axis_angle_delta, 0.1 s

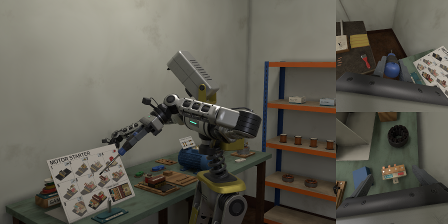R 454 -534 83, 45 45 -77, 71 -71 0, 107. L 483 291 424, 79 0 -61, 0 -100 0, 32. Base. Camera 774 1559 717, -32 -94 -14, -95 32 0

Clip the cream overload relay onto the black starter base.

right position: 0.4 0.5 -2.1; rotation: -0.76 -0.65 0.02 0.2
left position: 0.0 0.0 0.0; rotation: 0.01 -1.00 0.02 0.1; gripper: 2.3
